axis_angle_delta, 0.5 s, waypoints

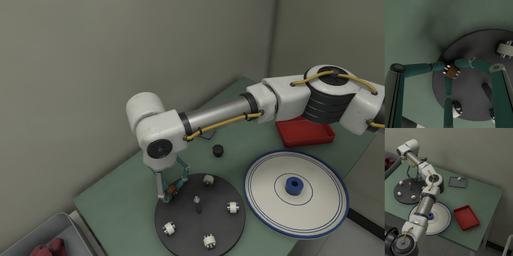R 681 130 38, 0 0 -100, -99 -14 0, 24, tips 0 -15 197, 18 9 199, -18 9 199. Base. Camera 321 304 667, 55 -44 -71, -70 -70 -11

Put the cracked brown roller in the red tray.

position: -0.6 -2.0 4.3; rotation: 0.07 -0.09 -0.99 0.7; gripper: 0.9; thumb: 0.0 0.4 -0.1; index: -1.2 -0.6 -0.4; middle: 1.3 -0.6 -0.4
base: 0.0 0.0 0.0
